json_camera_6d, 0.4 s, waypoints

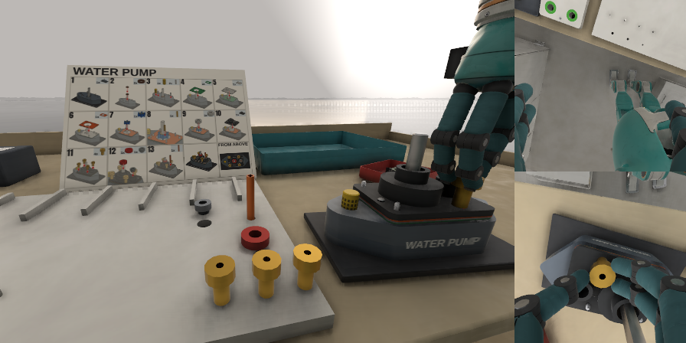R 244 -1 250, 0 95 31, -91 13 -40, 21, tips 0 -19 145, 12 19 146, -12 18 146. L -355 -192 -83, 0 95 31, 88 -15 46, 126, tips 0 75 145, 12 -74 147, -12 -74 147. Base. Head -29 18. Camera 189, 0 -95 -31
{"right": {"position": [0.244, -0.001, 0.250], "rotation": [0.421, 0.276, -0.864, -0.907, 0.131, -0.400], "gripper": 0.021, "thumb": [0.000, -0.019, 0.145], "index": [0.012, 0.019, 0.146], "middle": [-0.012, 0.018, 0.146]}, "left": {"position": [-0.355, -0.192, -0.083], "rotation": [-0.480, -0.275, 0.833, 0.877, -0.151, 0.456], "gripper": 0.126, "thumb": [0.000, 0.075, 0.145], "index": [0.012, -0.074, 0.147], "middle": [-0.012, -0.074, 0.147]}, "base": [0.000, 0.000, 0.000], "head": [-0.499, 0.319]}

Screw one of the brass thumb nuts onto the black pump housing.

{"right": {"position": [0.242, -0.001, 0.251], "rotation": [0.982, 0.051, -0.181, -0.187, 0.306, -0.934], "gripper": 0.022, "thumb": [0.000, -0.020, 0.145], "index": [0.012, 0.020, 0.146], "middle": [-0.012, 0.020, 0.146]}, "left": {"position": [-0.355, -0.192, -0.082], "rotation": [-0.480, -0.275, 0.833, 0.877, -0.151, 0.456], "gripper": 0.126, "thumb": [0.000, 0.075, 0.145], "index": [0.012, -0.074, 0.147], "middle": [-0.012, -0.074, 0.147]}, "base": [0.000, 0.000, 0.000], "head": [-0.496, 0.317]}
